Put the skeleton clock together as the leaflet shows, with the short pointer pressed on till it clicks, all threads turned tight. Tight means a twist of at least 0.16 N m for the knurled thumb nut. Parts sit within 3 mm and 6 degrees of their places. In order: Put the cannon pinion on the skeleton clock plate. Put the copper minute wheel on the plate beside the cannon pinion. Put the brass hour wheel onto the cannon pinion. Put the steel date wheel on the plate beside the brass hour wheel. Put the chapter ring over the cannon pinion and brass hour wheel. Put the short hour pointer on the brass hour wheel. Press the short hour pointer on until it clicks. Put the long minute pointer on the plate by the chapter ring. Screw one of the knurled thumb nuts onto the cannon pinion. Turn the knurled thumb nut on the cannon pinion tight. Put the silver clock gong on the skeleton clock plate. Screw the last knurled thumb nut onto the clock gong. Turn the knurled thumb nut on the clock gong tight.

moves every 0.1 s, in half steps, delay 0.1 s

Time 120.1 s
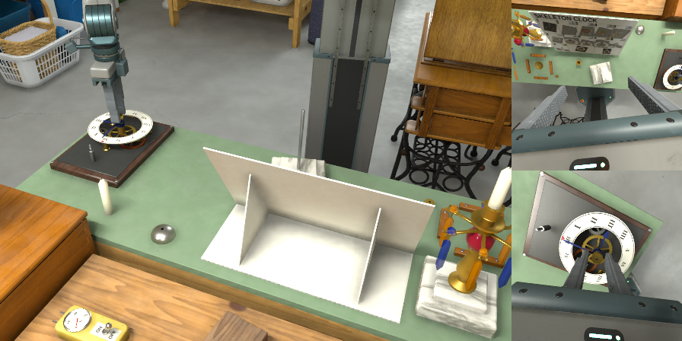C538 R411676536500600500500500600034e409545593 L531566465500600500401500517128e614517457

R502498503500370500500
R502498503500370500500
R503498501500370500500
R503498501500370500500
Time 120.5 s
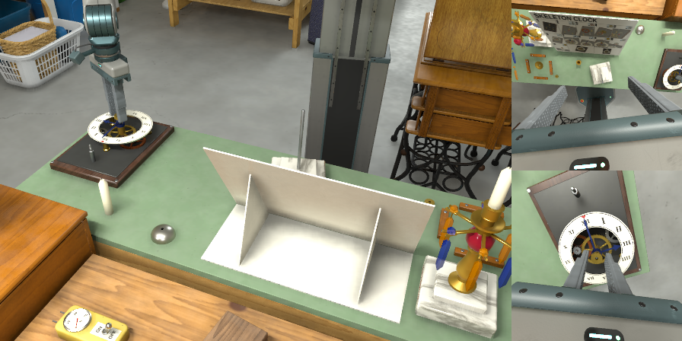C538 R411676536500600500421500561034e409545593 L531566465500600500401500517128e614518457

R503498501500370500500
R502496503500370500500
R502496503500372500500
R501496502500372500500
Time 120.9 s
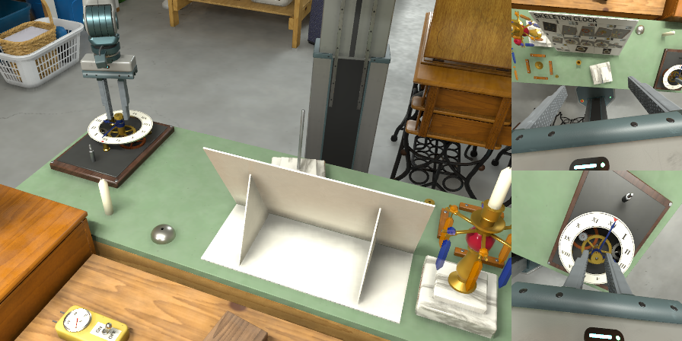C538 R411676536500600500400500494034e409545593 L531566465500600500401500517128e614518457

R503498501500370500500
R503498501498370501500
R503498501498370501500
R501496502500370500500
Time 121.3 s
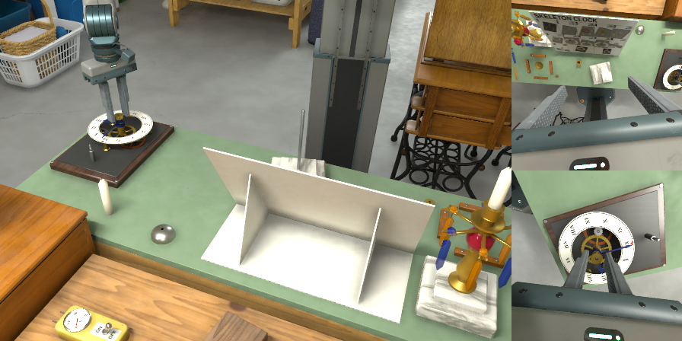C538 R411676536500600500435500424034e409545593 L531566465500600500401500517128e614517457

R501496502500370500500
R501498502500370500500
R503498501500370500500
R503498501500370500500
